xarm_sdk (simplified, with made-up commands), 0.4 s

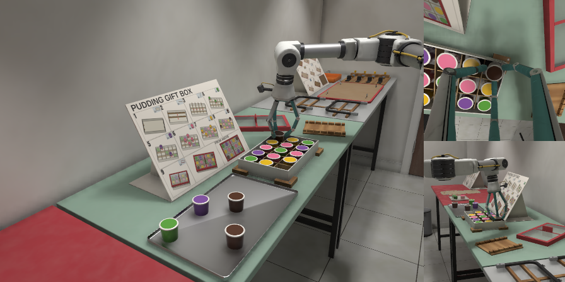R 584 -375 61, 11 -12 -99, -32 -94 8, 40, tips 0 -26 199, 23 13 199, -23 13 199. Base. Camera 204 710 482, 50 -79 -37, -85 -52 -4
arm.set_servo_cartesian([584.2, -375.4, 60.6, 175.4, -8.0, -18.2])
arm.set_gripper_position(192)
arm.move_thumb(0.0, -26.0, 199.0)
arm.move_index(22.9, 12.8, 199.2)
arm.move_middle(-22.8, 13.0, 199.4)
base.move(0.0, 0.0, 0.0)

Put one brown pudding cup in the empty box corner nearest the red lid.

arm.set_servo_cartesian([584.2, -376.1, 53.1, 175.4, -8.0, -18.3])
arm.set_gripper_position(120)
arm.move_thumb(0.0, -24.0, 198.0)
arm.move_index(19.9, 11.8, 198.2)
arm.move_middle(-19.8, 10.9, 198.3)
base.move(0.0, -0.2, 0.0)
